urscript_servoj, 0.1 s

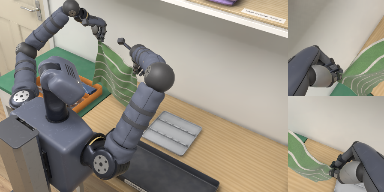R joints 151 12 -133 100 119 -34 76, 538 33 349, 0 35 -94, 100 4 1, 0, tips 16 41 125, 22 50 126, 7 48 126, -12 47 121, -28 50 109. L joints 101 53 -54 97 83 -93 19, 547 262 428, 15 0 -99, -92 38 -14, 0, tips 14 -43 125, 22 -52 126, 4 -46 125, -13 -47 122, -28 -49 109. Torso joints 620. Camera -444 -703 1183, 64 45 -62, 60 -80 5
servoj([2.6278, 0.2083, -2.3297, 1.7391, 2.0775, -0.5937, 1.3246]) # right
rq_move(255) # right
set_thumb([0.016, 0.041, 0.125]) # right
set_index([0.022, 0.050, 0.126]) # right
set_middle([0.007, 0.048, 0.126]) # right
set_ring([-0.012, 0.047, 0.121]) # right
set_little([-0.028, 0.050, 0.109]) # right
servoj([1.7687, 0.9259, -0.9503, 1.6844, 1.4457, -1.6187, 0.3306]) # left
rq_move(255) # left
set_thumb([0.014, -0.043, 0.125]) # left
set_index([0.022, -0.052, 0.126]) # left
set_middle([0.004, -0.046, 0.125]) # left
set_ring([-0.013, -0.047, 0.122]) # left
set_little([-0.028, -0.049, 0.109]) # left
set_torso([0.620])

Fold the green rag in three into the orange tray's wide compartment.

servoj([2.6104, 0.1844, -2.2970, 1.6962, 2.0302, -0.6895, 1.3321]) # right
set_thumb([0.019, 0.074, 0.108]) # right
set_index([0.019, 0.031, 0.117]) # right
set_middle([0.005, 0.038, 0.121]) # right
set_ring([-0.012, 0.048, 0.121]) # right
set_little([-0.028, 0.049, 0.109]) # right
servoj([1.7388, 0.9326, -0.9734, 1.6914, 1.4075, -1.6056, 0.3854]) # left
rq_move(254) # left
set_thumb([0.019, -0.076, 0.108]) # left
set_index([0.018, -0.030, 0.116]) # left
set_middle([0.005, -0.038, 0.120]) # left
set_little([-0.028, -0.050, 0.109]) # left
